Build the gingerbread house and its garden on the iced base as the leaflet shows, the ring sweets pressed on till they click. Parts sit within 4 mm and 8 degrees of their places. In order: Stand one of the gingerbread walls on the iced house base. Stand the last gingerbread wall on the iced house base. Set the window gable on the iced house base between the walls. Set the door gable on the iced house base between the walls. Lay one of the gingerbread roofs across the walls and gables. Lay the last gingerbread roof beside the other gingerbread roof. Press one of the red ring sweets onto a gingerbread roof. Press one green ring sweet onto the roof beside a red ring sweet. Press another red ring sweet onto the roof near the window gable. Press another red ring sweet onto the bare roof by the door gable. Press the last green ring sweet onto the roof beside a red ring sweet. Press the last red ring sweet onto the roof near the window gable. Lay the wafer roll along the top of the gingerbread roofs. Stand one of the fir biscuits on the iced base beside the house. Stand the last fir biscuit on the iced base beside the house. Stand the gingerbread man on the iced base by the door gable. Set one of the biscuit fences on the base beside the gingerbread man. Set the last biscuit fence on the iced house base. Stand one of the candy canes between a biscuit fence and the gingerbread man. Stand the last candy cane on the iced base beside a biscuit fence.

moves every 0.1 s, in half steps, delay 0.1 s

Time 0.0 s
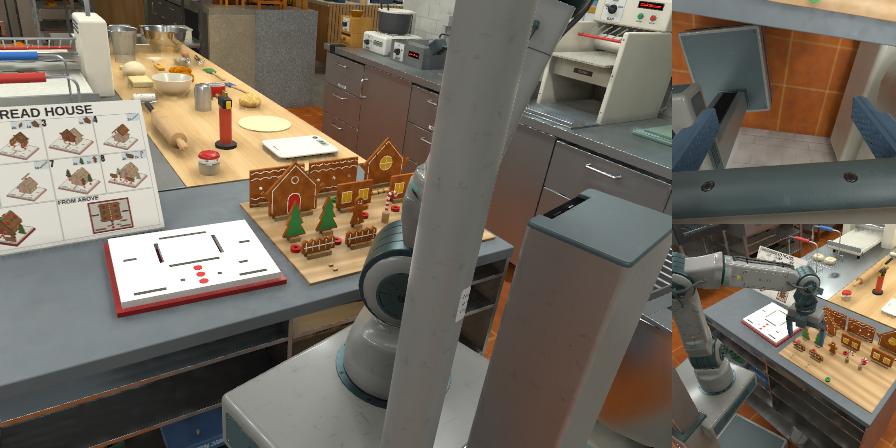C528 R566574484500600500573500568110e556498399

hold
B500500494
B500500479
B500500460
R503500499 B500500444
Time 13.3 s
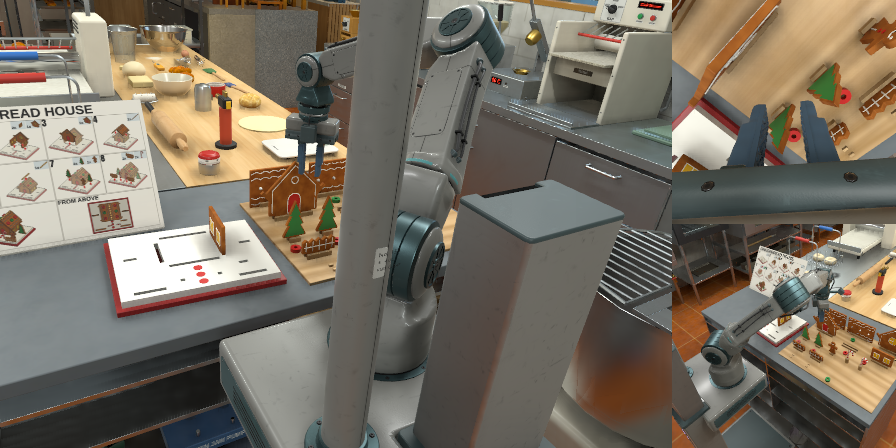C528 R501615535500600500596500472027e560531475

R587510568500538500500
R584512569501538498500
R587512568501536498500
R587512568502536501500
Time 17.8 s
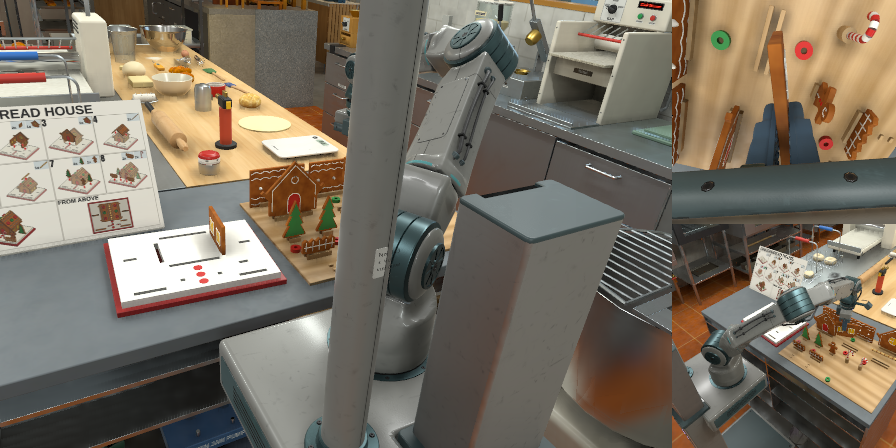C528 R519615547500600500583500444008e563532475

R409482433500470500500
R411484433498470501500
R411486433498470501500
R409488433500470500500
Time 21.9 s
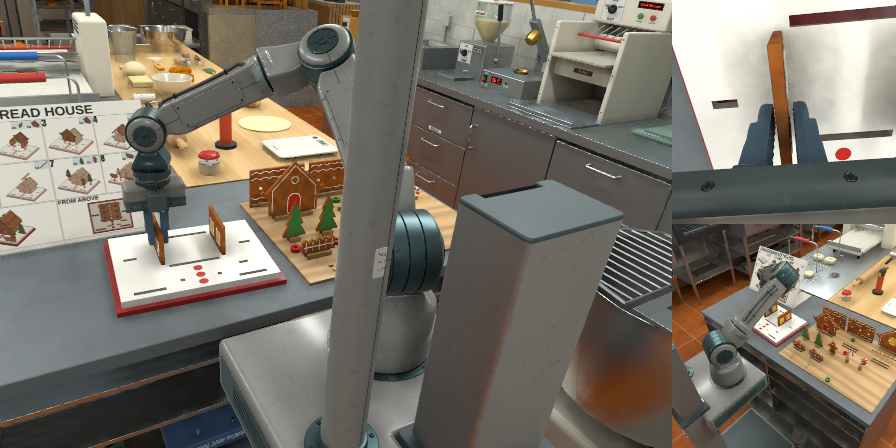C528 R424638483501600501590499544021e503543486

hold
R500494500
R500472500
R501446502
R510422509500504500500
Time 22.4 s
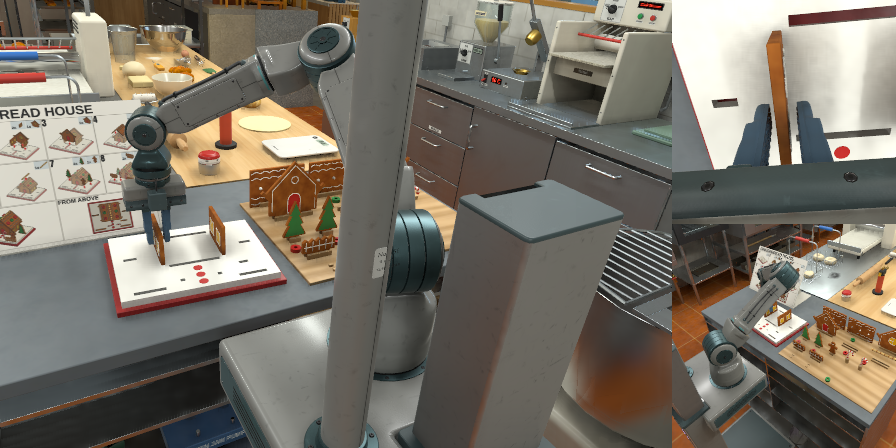C528 R424634483501600501590499544021e504540485

R525414523500508500500
R546426544502516499500
R564446561502524499534
R575464573502528499500
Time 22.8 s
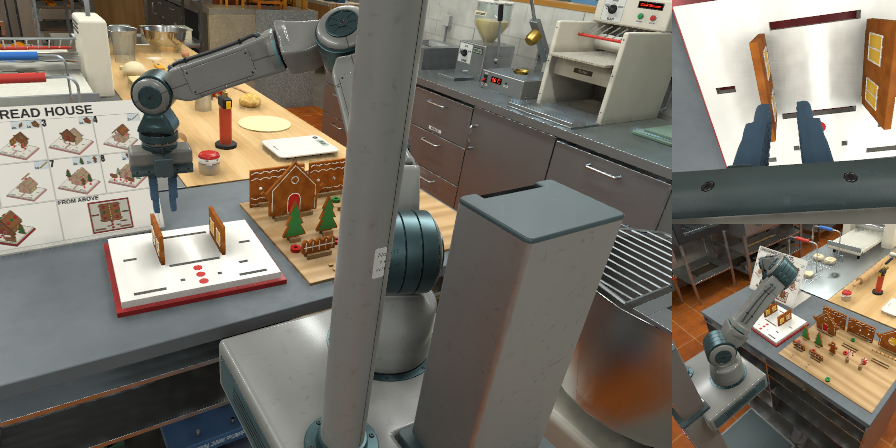C528 R431618490501600502593498536023e515532482

R578474578504530499500
R580480576504532499500
R580484576504534501500
R582490579506532502500
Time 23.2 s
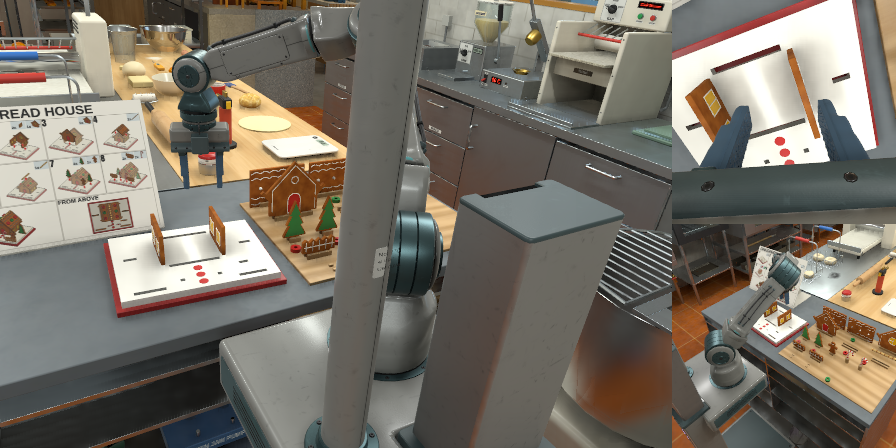C528 R447612506502600504599497514055e528527479

R582492579506532500500
R580494578504532499500
R580494578504532501500
R582498579506532502500
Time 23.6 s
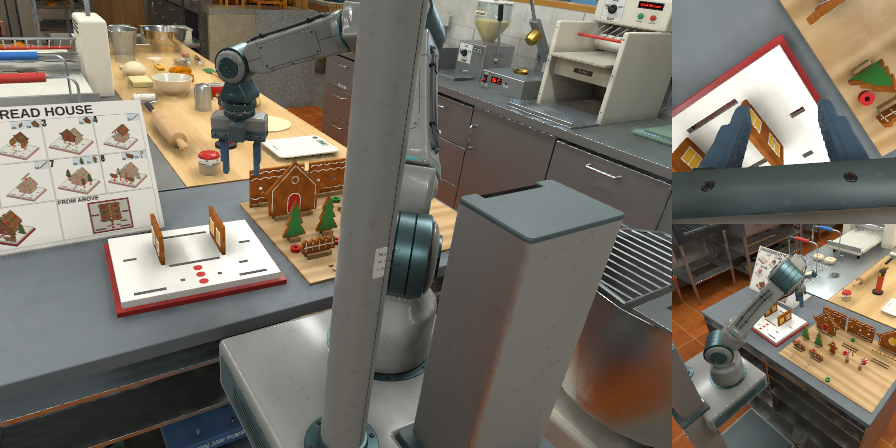C528 R464611522503600507600498491055e538527478

R582498577506532502500
R580498578506532502500
R582500579506532502500
R582502579506532502500
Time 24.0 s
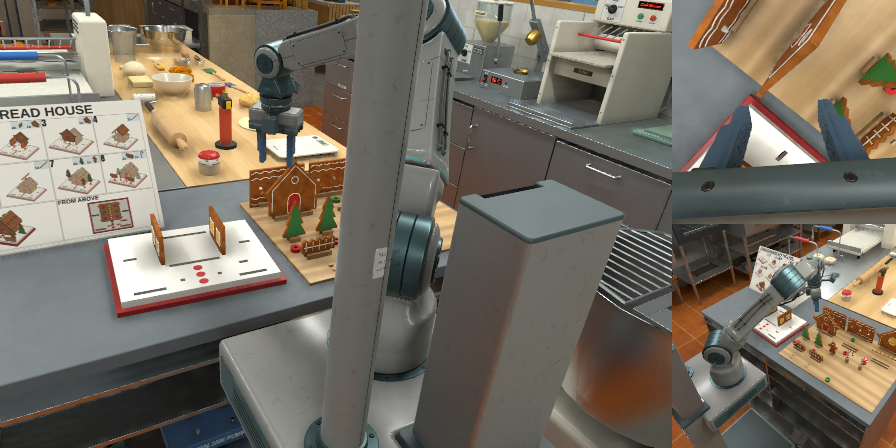C528 R482610538503599510595500467055e545528478

R580502576506532502500
R580504578506532502500
R580504578505532504500
R582504579505532504500
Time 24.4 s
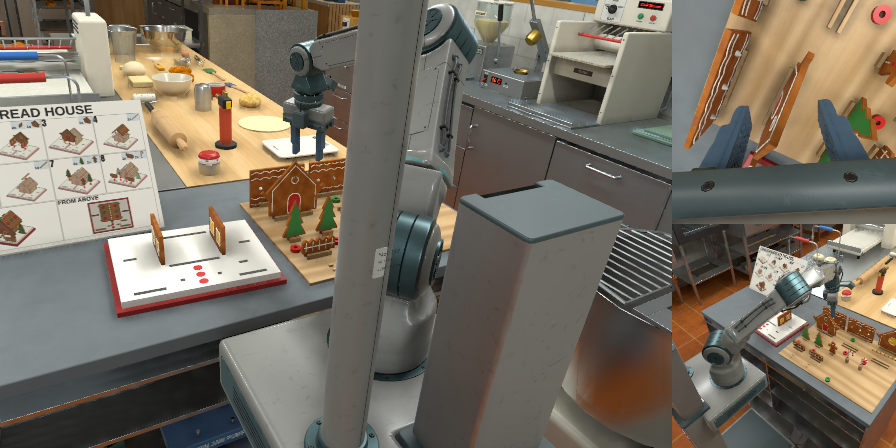C528 R499611555504599513584503446055e550533481

R582504577505532504500
R580504576507532504500
R580506578507532504500
R582506579507532504500
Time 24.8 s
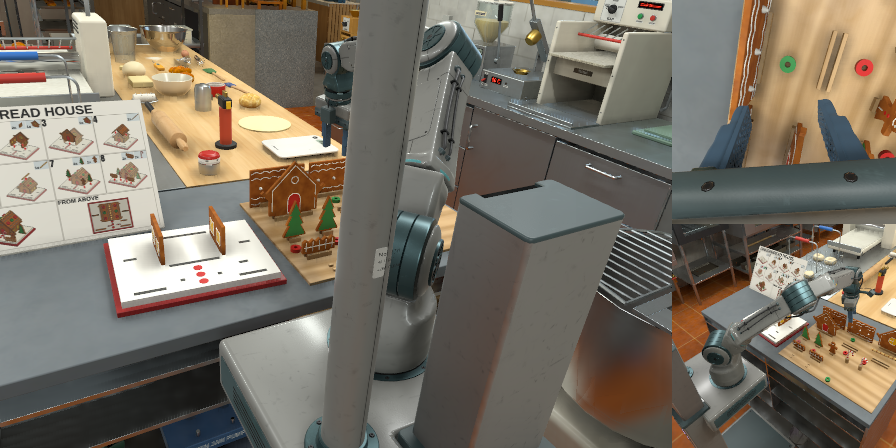C528 R517612571504599515569508428055e553540485

R580508578505530504500e504556530
R578508576505526504500e500566535
R572510568506522502500e494566536
R556512553504512501500e486554529
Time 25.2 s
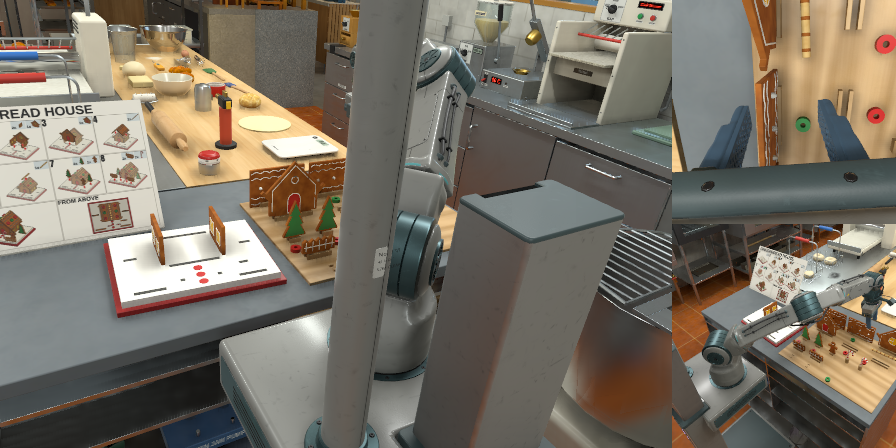C528 R533613587505598518552513416055e553553493

R534510534502504501500e482540520
R516506517
hold
hold
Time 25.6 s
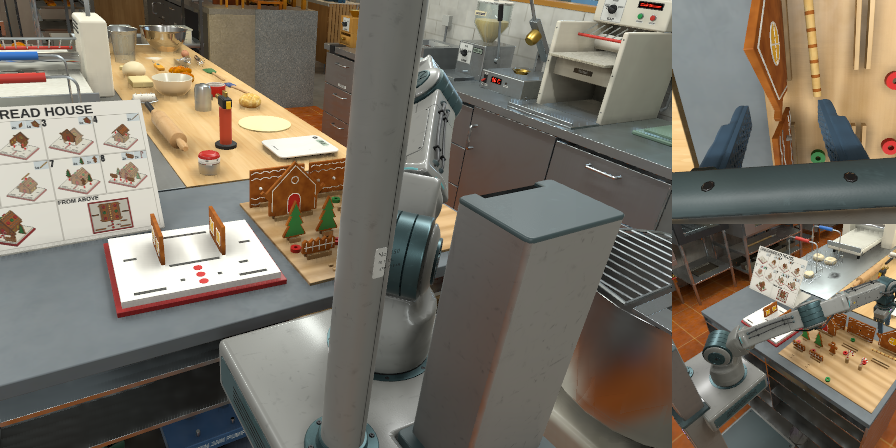C528 R540615593505598519549514414055e550559495

hold
hold
R512514510
R520532516
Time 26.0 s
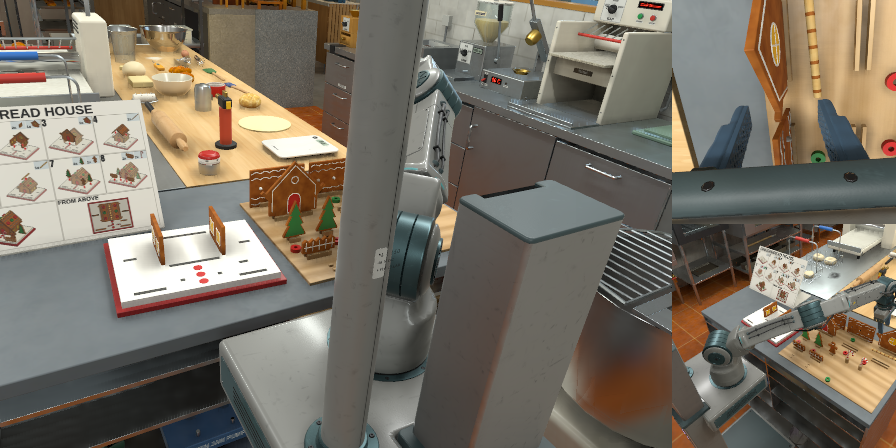C528 R540615593505598519549514414055e550560496

R518550517
R508556515
R503546511
R500534506
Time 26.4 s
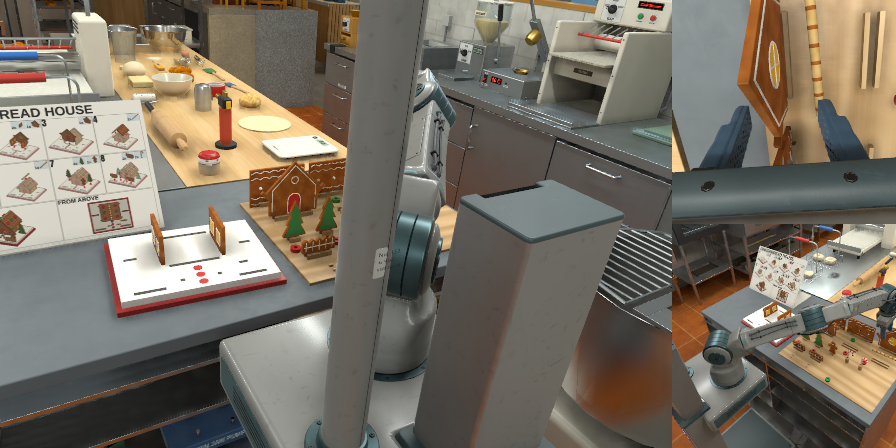C528 R543625597505598519549514414055e549568499

R501516502
hold
R500500500
R498500499500502500460
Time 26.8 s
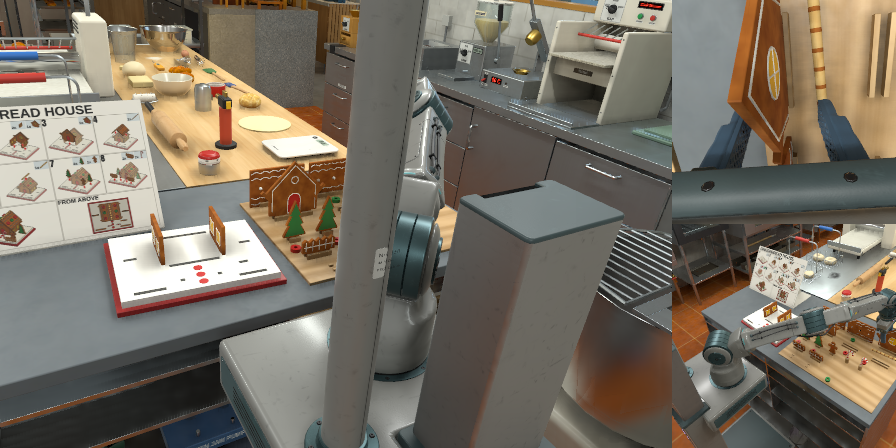C528 R544628597505598519549514414055e549569499

R500500500500502500460
R500500500500500500460
R500500500500500500475
hold
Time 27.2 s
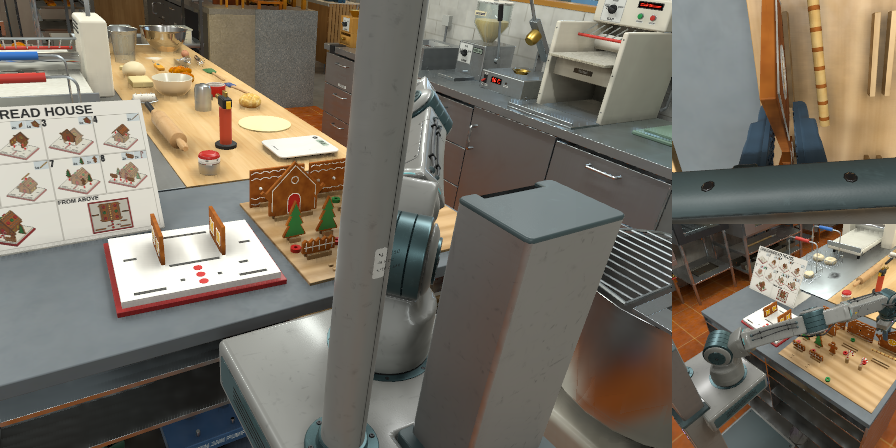C528 R543629597505598519549514414011e549569499

hold
R501496498
R500474500
R501446498
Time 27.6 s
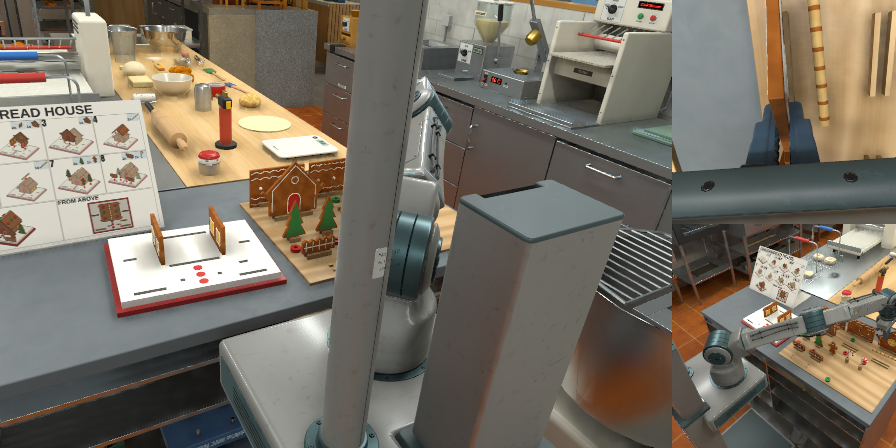C528 R544627598505598518549514414008e548569499

R497412495
R494396492501500498500
R485390486499500498500
R473392476
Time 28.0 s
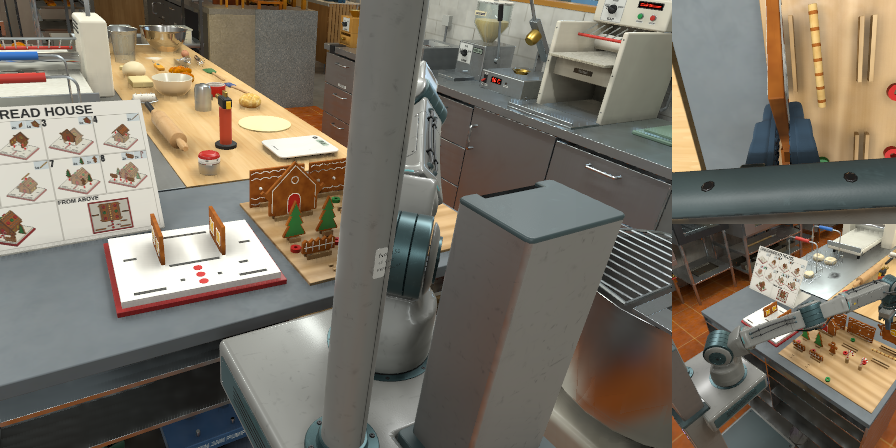C528 R542607596506598519549513414008e543562498

R458406463496500499500
R444424449496502499500
R425450440
R414472435498500499500
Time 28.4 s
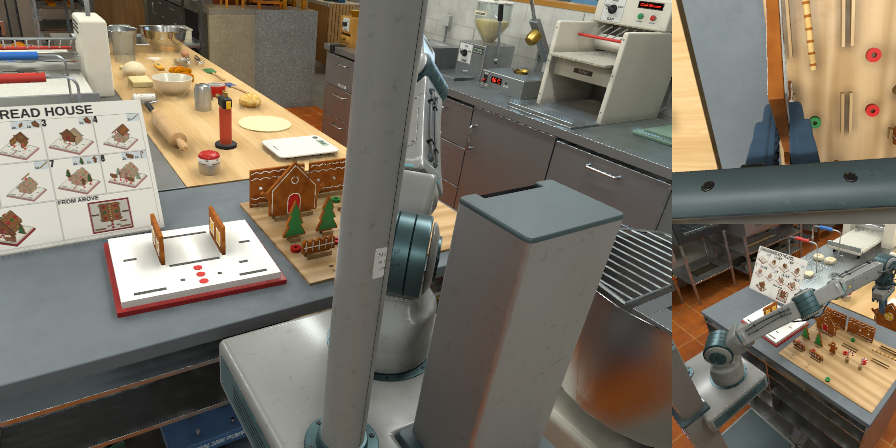C528 R530591586507598517548512413008e545548492

R406494434496500499500
R404508436496502499500e491450473
R405516438496502499500
R407518439
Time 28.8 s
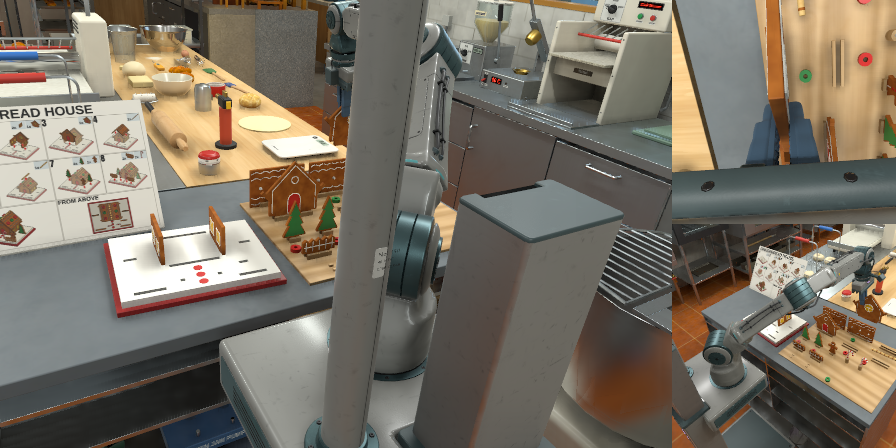C528 R511592573508599515547509412008e544537485

R405522440496500499500
R405522440
R405524438498502499500
R409526439498502499500
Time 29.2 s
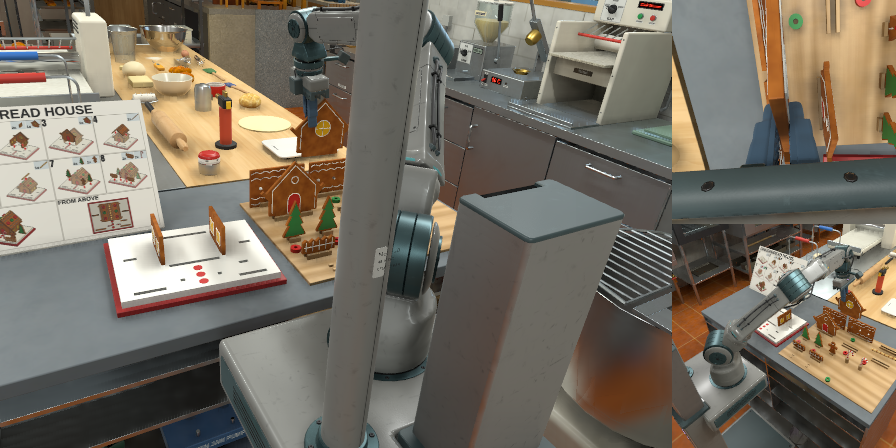C528 R491597560509599513547507412008e538533483

R409526439496502499500
R409526439
R410526437498500499500
R411524433498500499500e461508506
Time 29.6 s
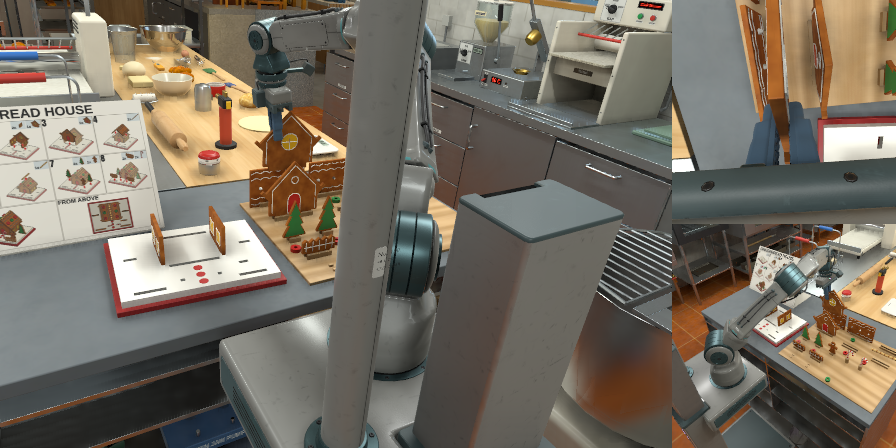C528 R471602548510599511546506411008e530532483

R411526433496502499500e458514509
R413526434496502499500
R413524432
R414526428498500499500
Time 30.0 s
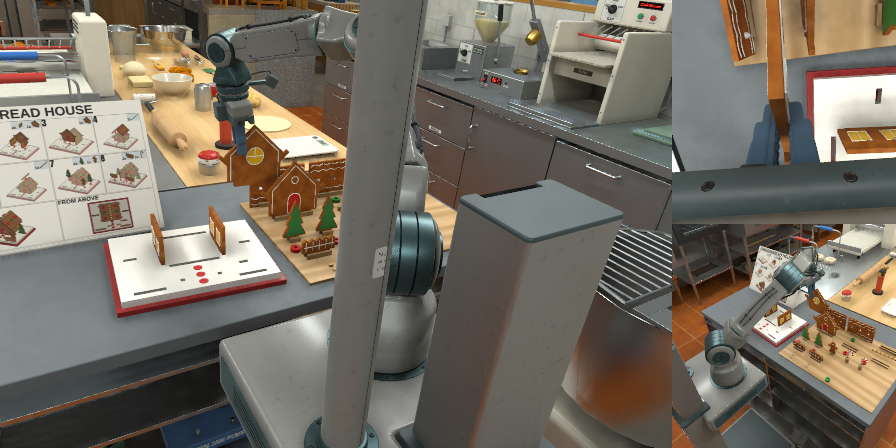C528 R453608534511599509545503411008e520534484

R417526427496500499500
R419526427497502497500e445522505
R422526424e448528508
R424528423498500499500
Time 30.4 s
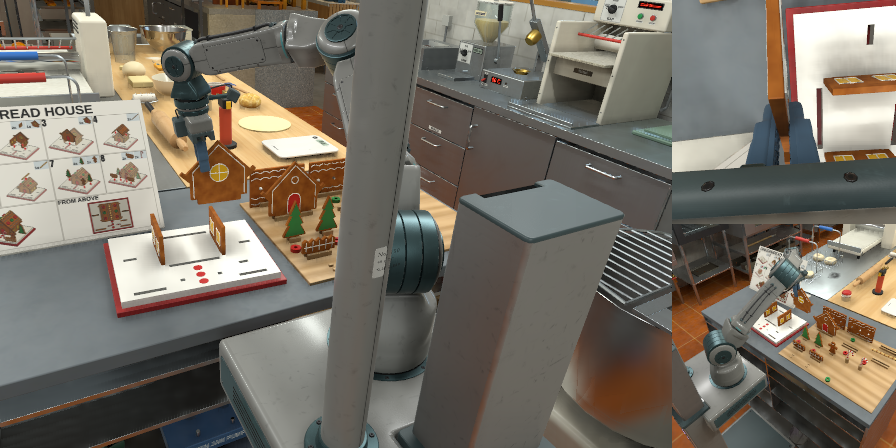C528 R435614518512599507544501410008e508538485

R430528424498500499500e450528501
R438528431e461554520
R459526453e480560528
R481524478e492546523
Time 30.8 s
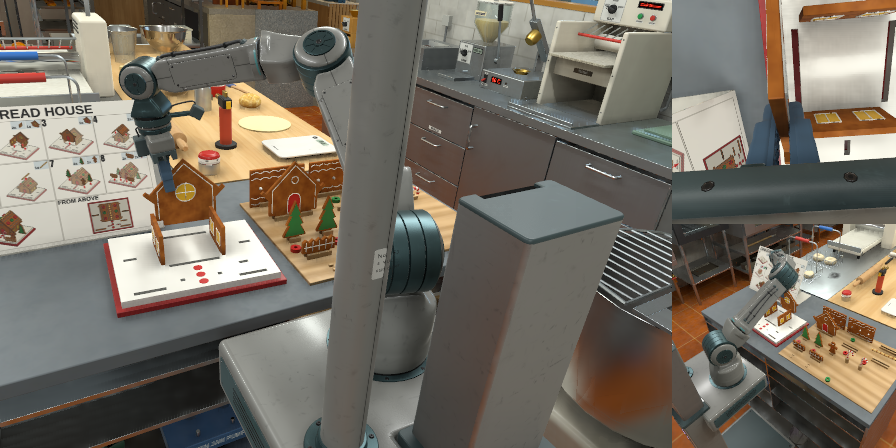C528 R422620505513599507544500410008e500547487

R494514492
hold
hold
hold
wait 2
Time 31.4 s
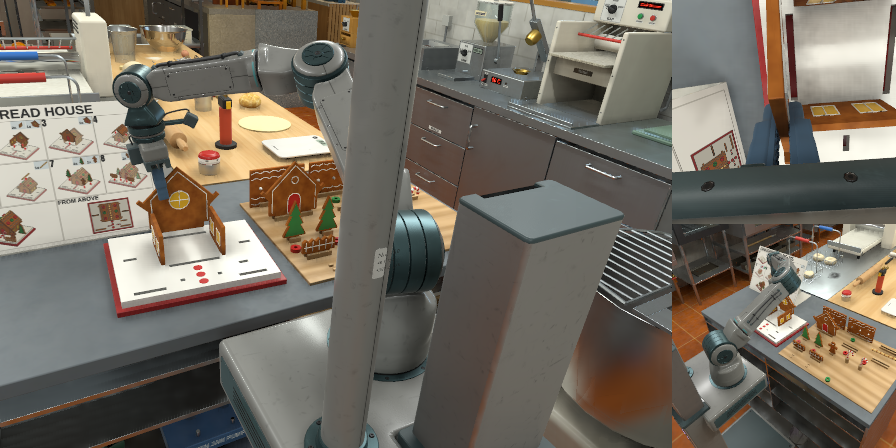C528 R421622504512599507544500410008e500550489

R503500497
R507502491498502499500
R507502490
R507502490
R504506493
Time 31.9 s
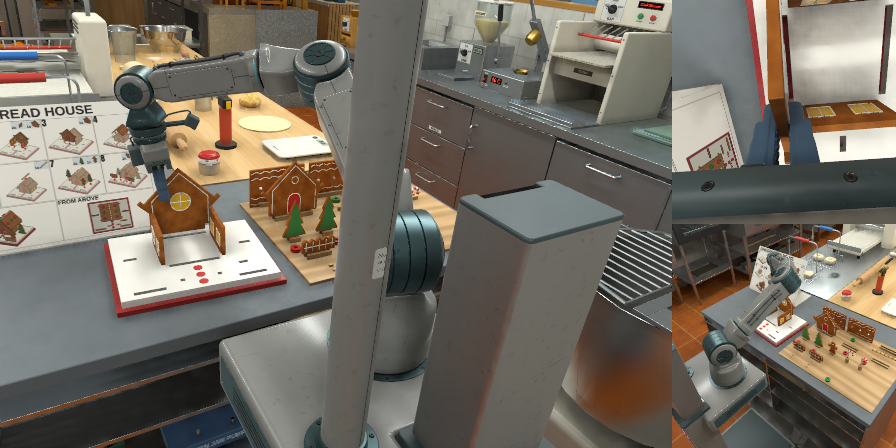C528 R422622502513599506543500410008e501549489

R503508497
R500510500
R500512500
R500512500
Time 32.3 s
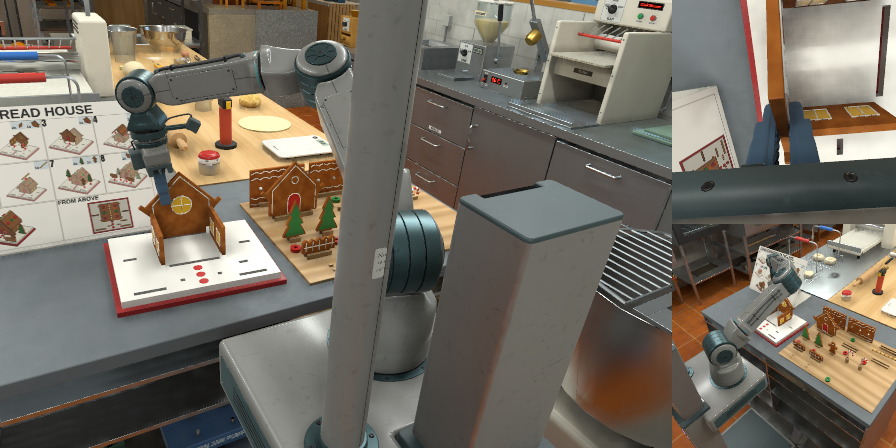C528 R423624502513599506543500410008e501550489

R500512500
R500510500
R501510498
R501506498
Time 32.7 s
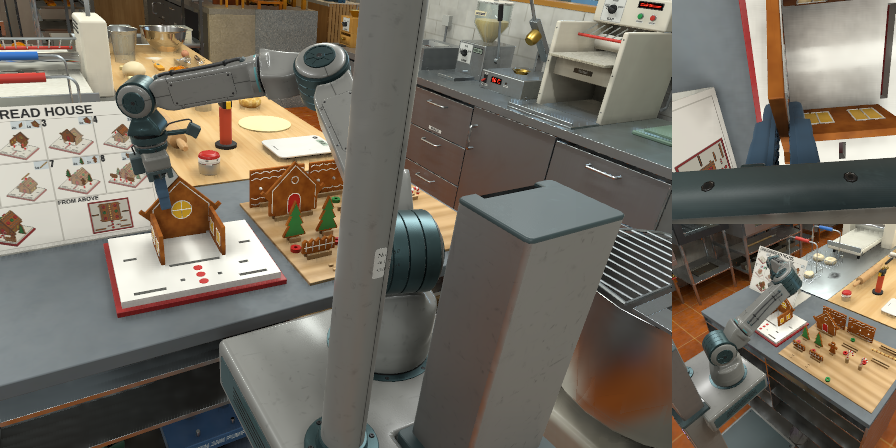C528 R423627502513599506543500410008e501551490

hold
hold
R500502500500500500513
hold
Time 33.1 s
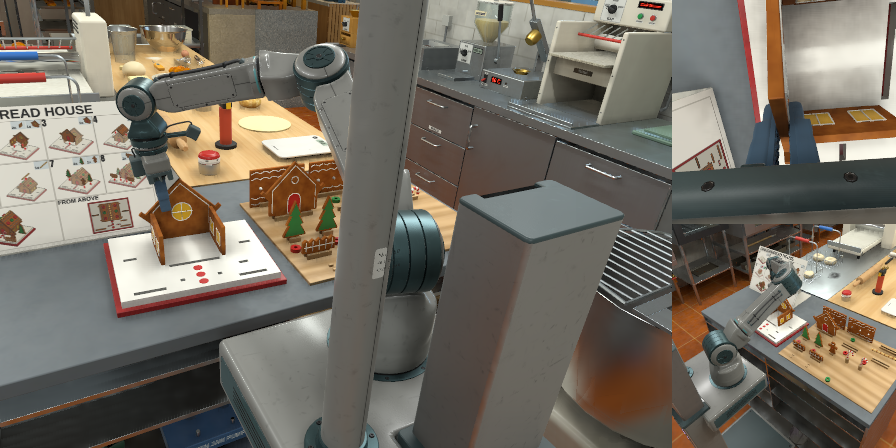C528 R423627501513599506543500410012e501551490

hold
hold
R502490501
R502470501
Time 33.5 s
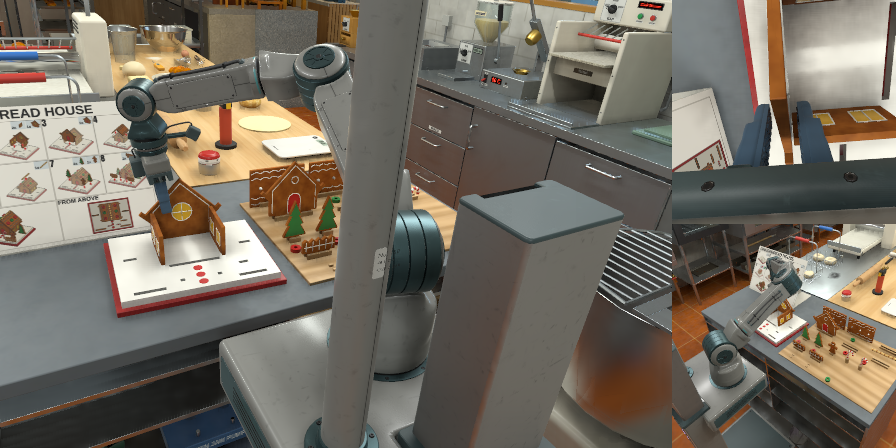C528 R423627501513599506543500410021e501551490

R501444502
R505420504499500502500
R519410514
R544420529499498504500e551468498
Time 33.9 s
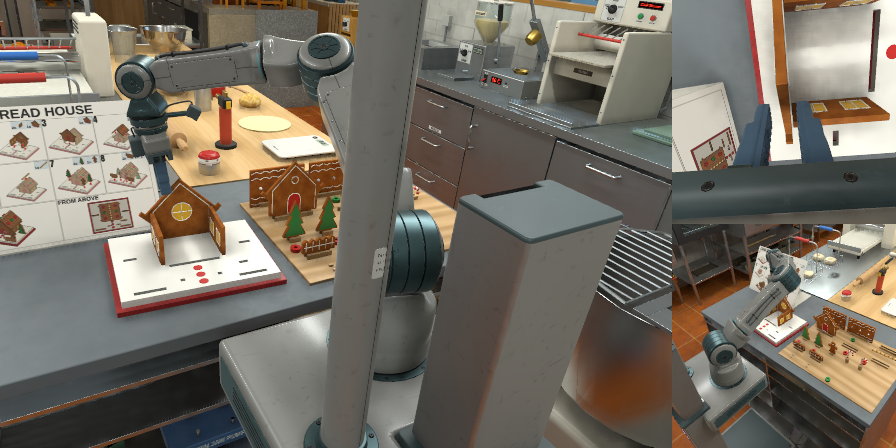C528 R424612503512599506544500410021e504544487

R564442545497496503500
R578468555496496505500
R584488557496498505506
R586502557496498505500
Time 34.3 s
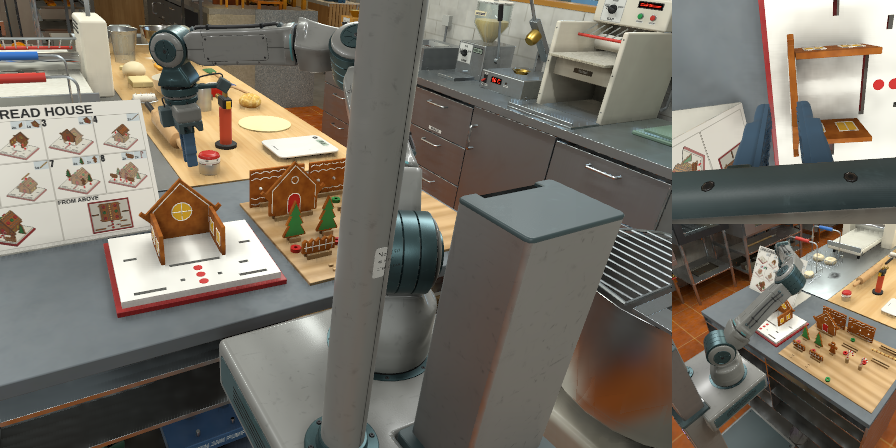C528 R440604513508600504546500411027e520540488

R585508559496498505500e580510510
R585514559496498505500e578516509
R585518559499496504500e573516506
R586522557499496504500e569518505
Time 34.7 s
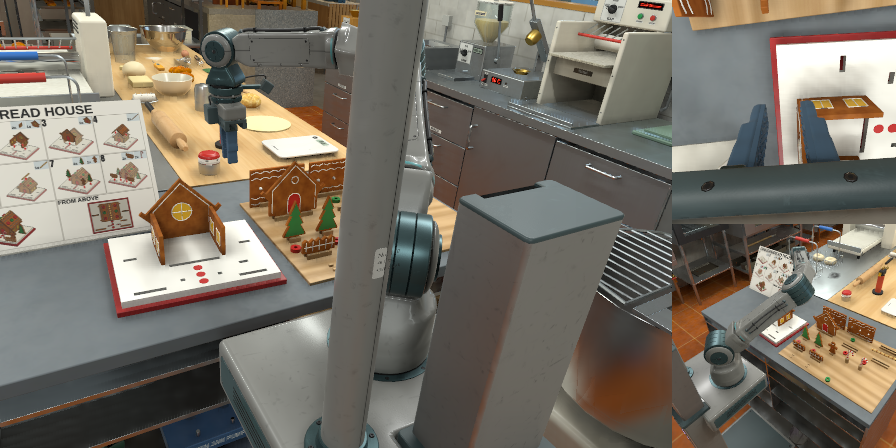C528 R458607525504600502548500412027e536543490

R582524556496498505500
R580526556496498505500
R569526549499498504500
R549522532
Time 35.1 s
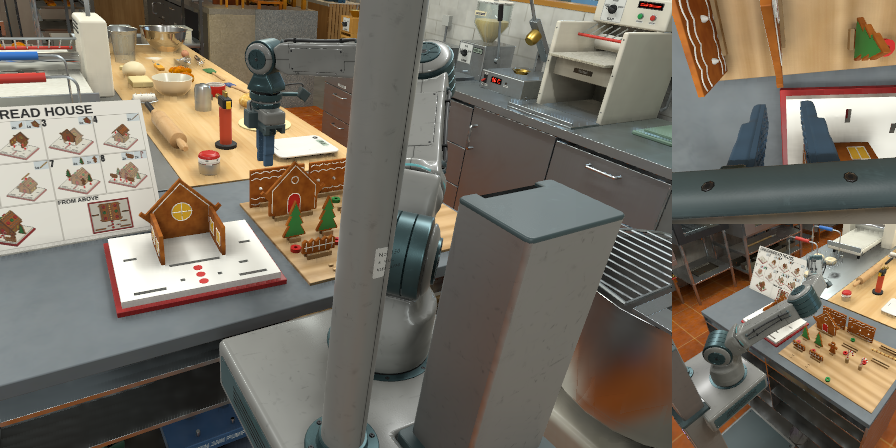C528 R475612536500600500549500413027e549547491

R528516518
R512508508
R503504503
hold
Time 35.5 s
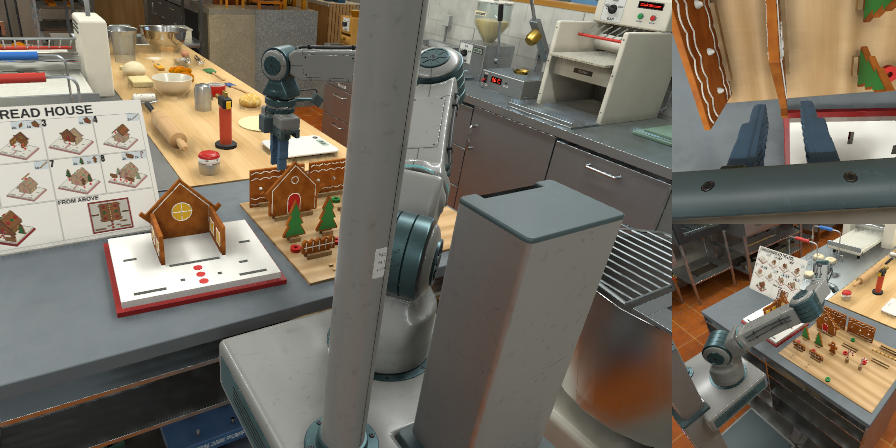C528 R478614539500600500549500413027e551548491

R500500500
R503506503
R512520510
R515538514
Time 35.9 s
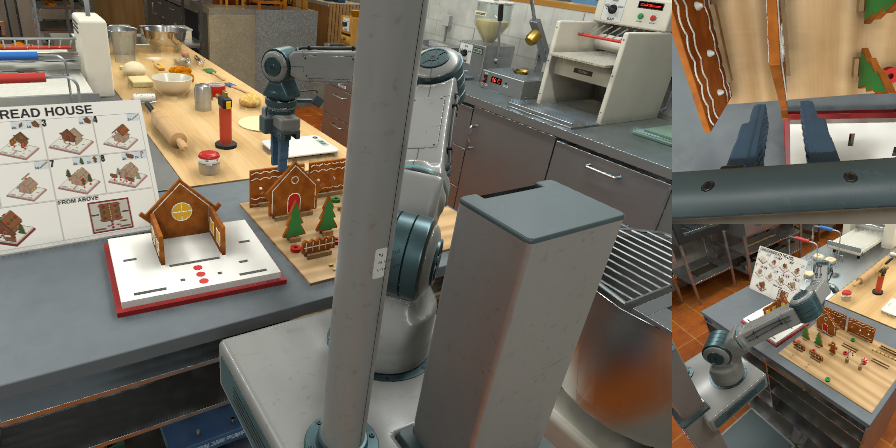C528 R479616540500600500549500413027e552549491

R510554509e509532513
R503556503
R500546500
R498528499
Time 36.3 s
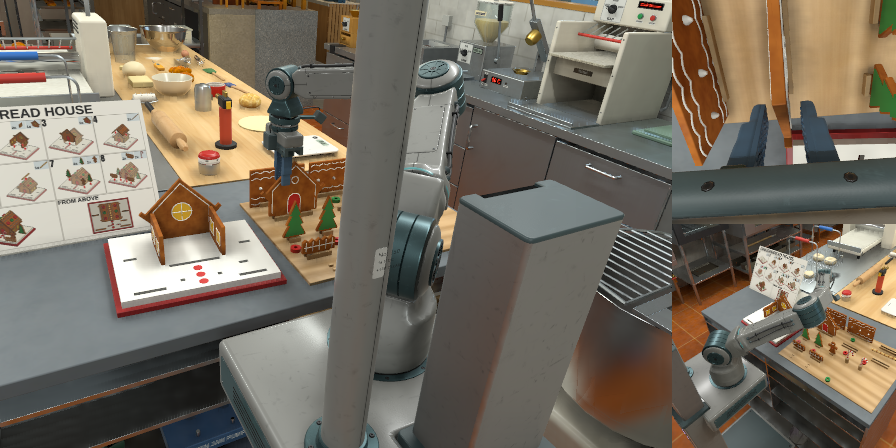C528 R481627541500600500549500413027e553555493

R501512498
hold
R500500500
R500500500500500500474
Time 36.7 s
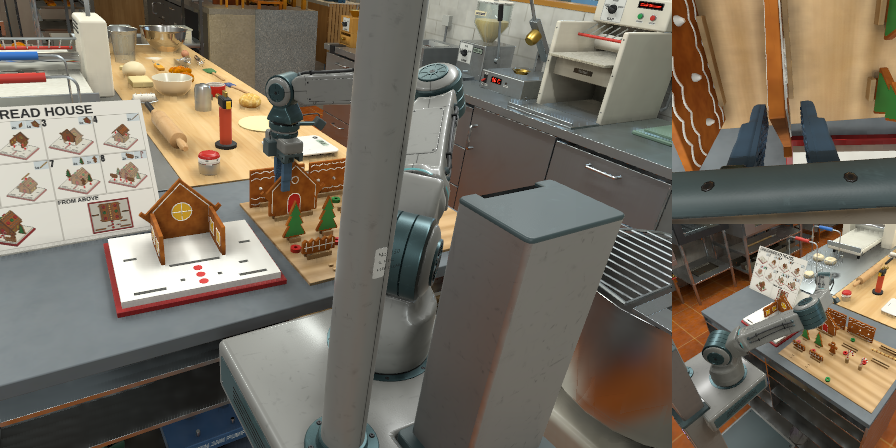C528 R481628541500600500549500413027e553556493

hold
hold
hold
R500492500
R498474499
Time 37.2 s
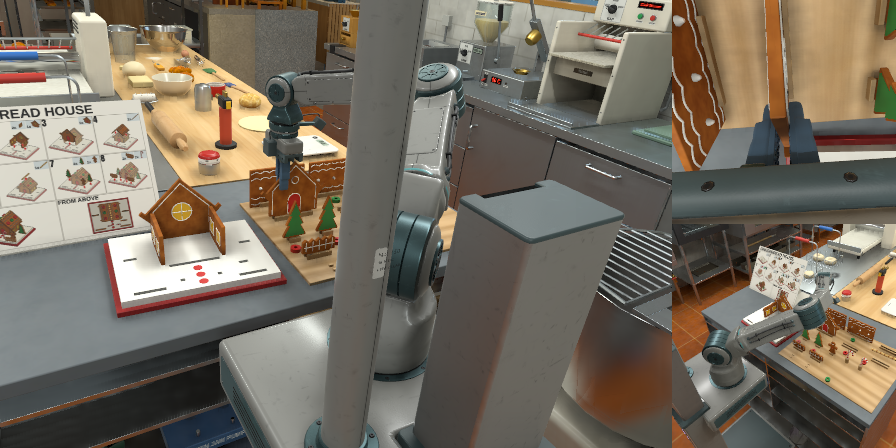C528 R481628541500600500549500413008e553555493

R494456492
R481446470
R468442443
R459444422500502500500e493458481
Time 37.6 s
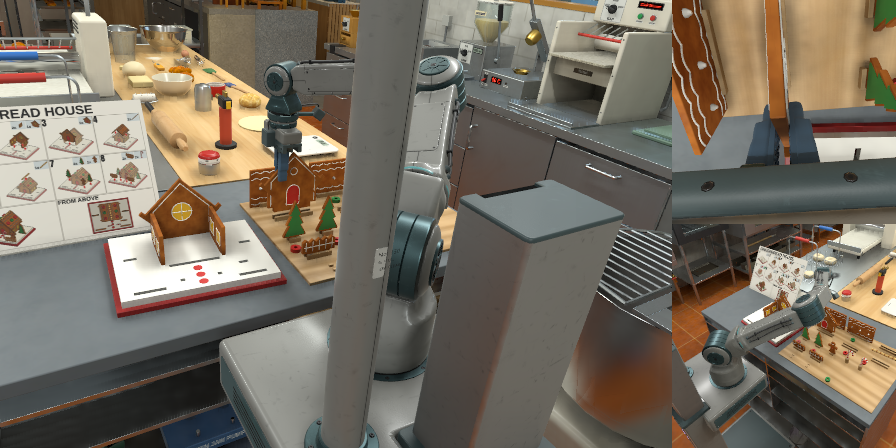C528 R478619537500600500549500413008e552549491

R454446410e491458481
R456452407498502499500e488458478
R457458403498502499500e484456477
R458464399e482458476
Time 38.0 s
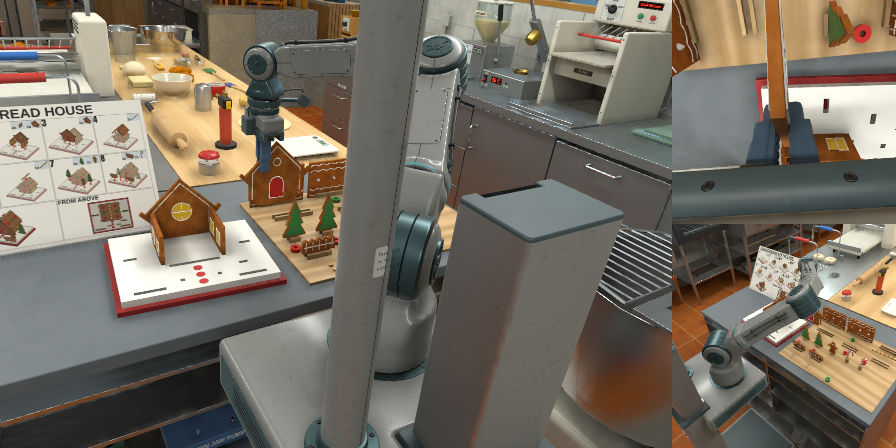C528 R469609518500600500548500412008e549540486

R456468396500502500500e479460478
R454476396e474466480
R452484395498502499500e467468483
R450496397498504499500e458474486
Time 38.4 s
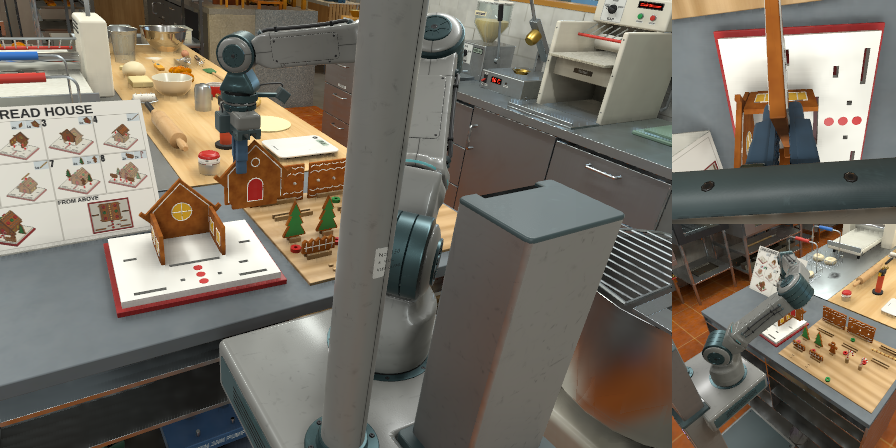C528 R459603497500600501547501412008e544532482

R444510403e446480491
R437526414500502500500e432490500
R432544431e423504509
R431564456500502500500e418522519
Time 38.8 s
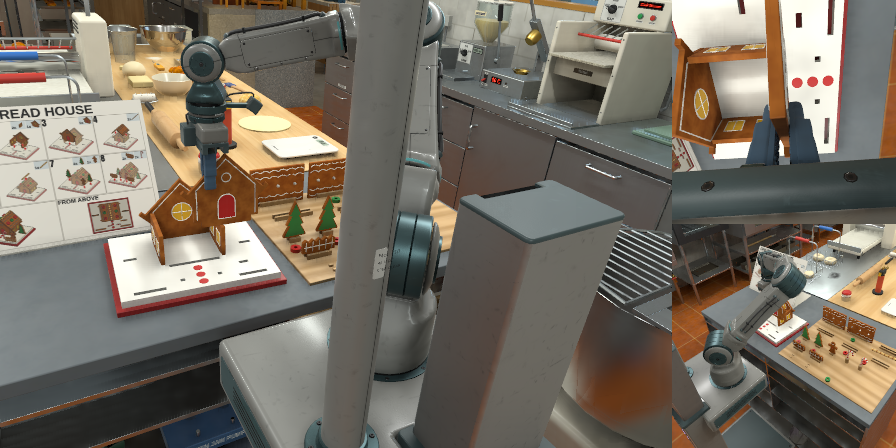C528 R447606477501600500545500411008e530530481

R442572478
R465564492
R487542501499500502500
R499520502
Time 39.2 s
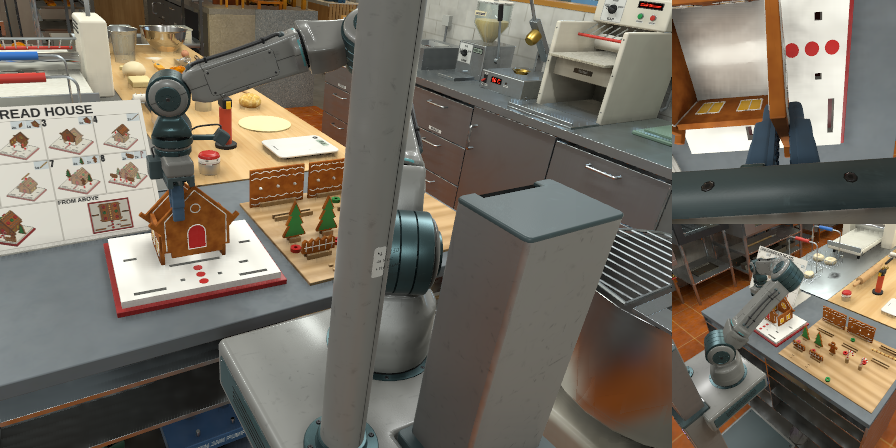C528 R436620473501600500544500410008e519535485

hold
hold
hold
R499498502
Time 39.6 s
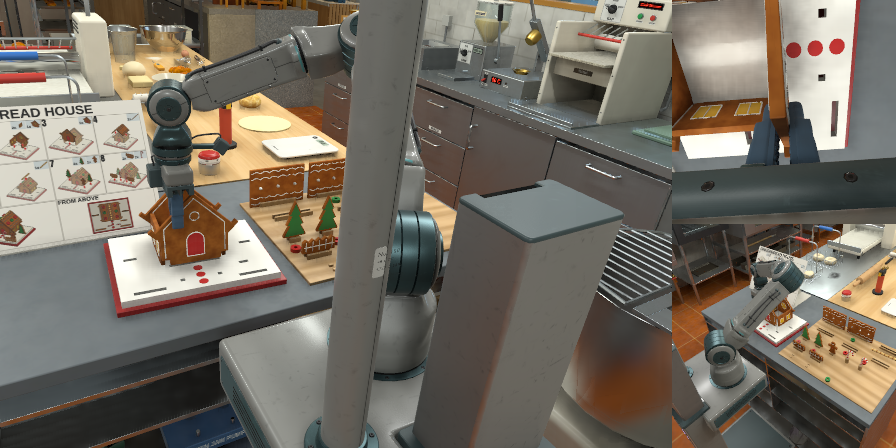C528 R436622473500600500544500410008e519535485

R498500506
R495502509
R495504509
R495506509
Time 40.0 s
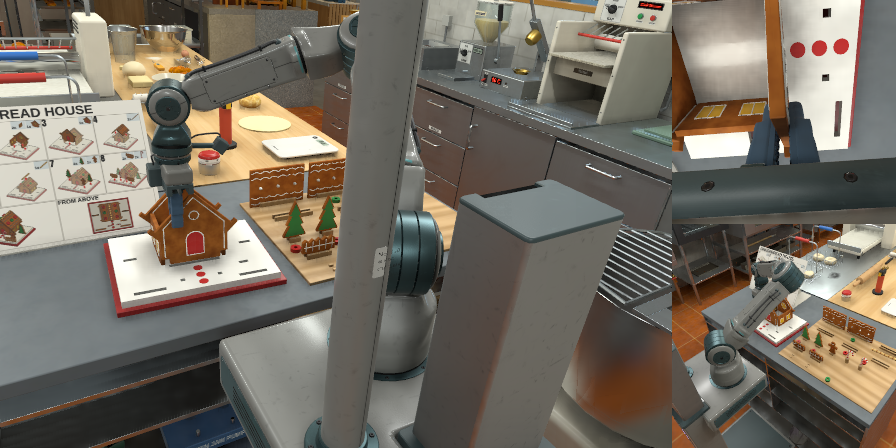C528 R436622475500600500544500410008e518536485

R498508506
R499508502
R500510500
R500510500
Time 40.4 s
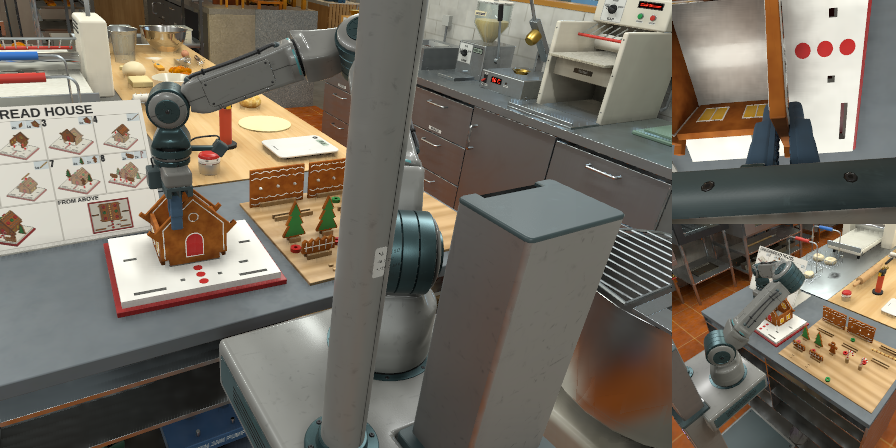C528 R435624475500600500544500410008e517537486

R500510500
R500510500
R500512500
R500510500
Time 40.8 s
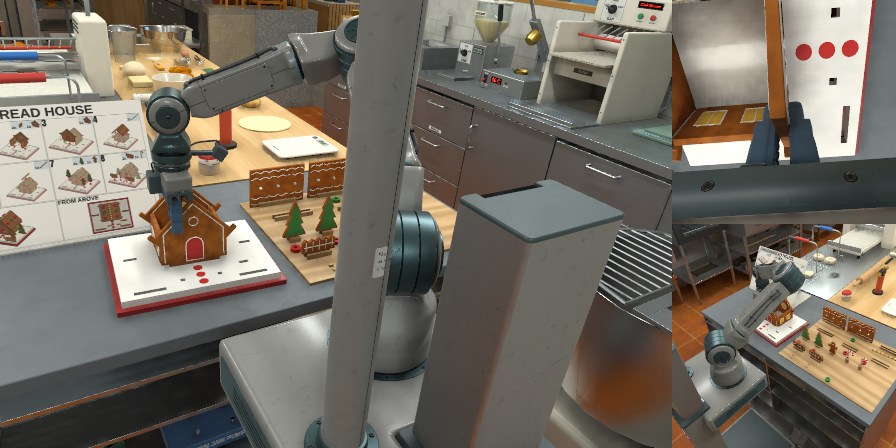C528 R435627475500600500544500410008e517538487

R500506500
hold
hold
R500502500500500500513
hold
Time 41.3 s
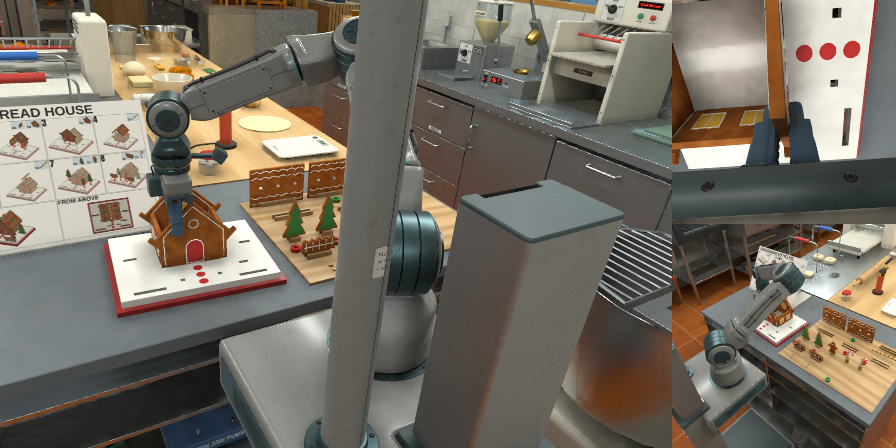C528 R435627475500600500544500410008e516538487

hold
hold
R502492501
R500470500e511492497
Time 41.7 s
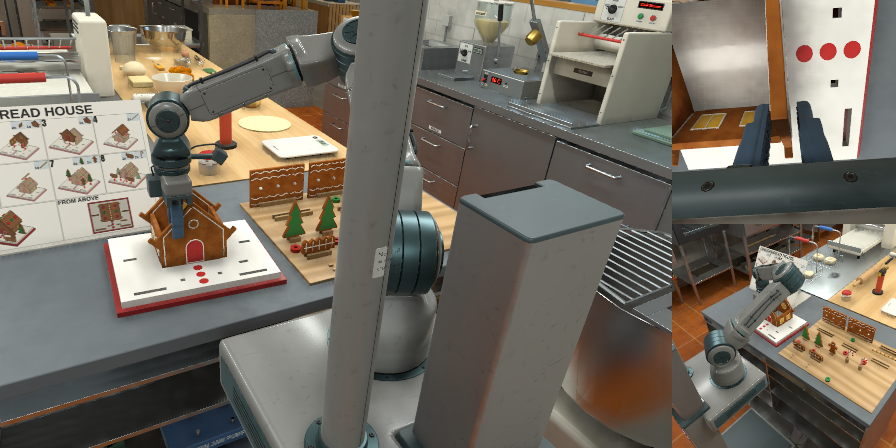C528 R435627475500600500544500410021e517538487

R501444502e517482490
R509420513e528472483
R519410530e540470482
R536424556e553480490
